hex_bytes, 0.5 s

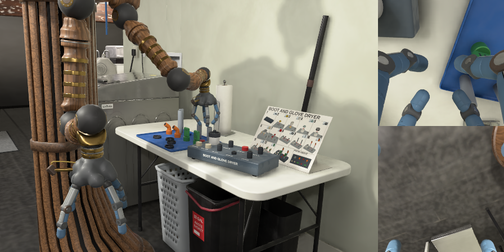R -260 455 901, 0 100 0, 58 0 82, 195, tips 0 -110 179, 109 0 179, 0 109 179, -109 0 179. L 110 384 1977, 9 99 6, -99 10 -8, 56, tips 0 38 179, 37 0 179, 0 -38 179, -38 0 179. Base. Camera 547, 0 20 98, 100 -2 0

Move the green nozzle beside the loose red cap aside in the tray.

8068077F9800800800000800800800800800800800800800800800800476A609C18377D9B19B6F800800800800800800800800800800800800800800800
